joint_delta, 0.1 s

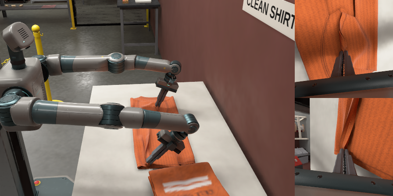R joints 93 15 -129 33 -47 114 -78, 651 -288 827, -67 -1 -74, 74 0 -67, 3. L joints 91 7 -105 21 -70 106 -76, 742 214 832, -38 0 -93, -93 -1 38, 4. Torso joints 585. Base. Camera 565 -1336 1733, 6 87 -48, 100 -8 -1

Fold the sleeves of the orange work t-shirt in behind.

R504505501514501495507498 L500500500499500501500497 B500500500
